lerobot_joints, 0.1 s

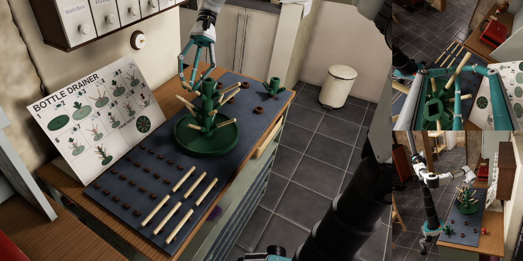R joints 99 73 -103 112 130 -56 41, 508 -201 278, 6 72 -69, 97 -21 -15, 19, tips 0 -11 199, 15 10 199, -16 10 199. Torso joints 531. Camera 333 480 723, 17 -73 -66, -97 -23 0
{"j1.pos": 98.8, "j2.pos": 72.5, "j3.pos": -103.0, "j4.pos": 112.0, "j5.pos": 129.7, "j6.pos": -56.1, "j7.pos": 41.2, "grip.pos": 11, "thumb_x.pos": 0.0, "thumb_y.pos": -10.5, "thumb_z.pos": 198.8, "index_x.pos": 15.4, "index_y.pos": 10.3, "index_z.pos": 198.9, "middle_x.pos": -16.0, "middle_y.pos": 9.8, "middle_z.pos": 198.9, "t1.pos": 531.2}

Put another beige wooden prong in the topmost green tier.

{"j1.pos": 98.5, "j2.pos": 72.7, "j3.pos": -103.0, "j4.pos": 112.2, "j5.pos": 129.3, "j6.pos": -55.9, "j7.pos": 40.1, "grip.pos": 2, "thumb_x.pos": 0.0, "thumb_y.pos": -2.6, "thumb_z.pos": 196.0, "index_x.pos": 15.4, "index_y.pos": 6.3, "index_z.pos": 198.4, "middle_x.pos": -16.2, "middle_y.pos": 5.8, "middle_z.pos": 198.5, "t1.pos": 531.2}
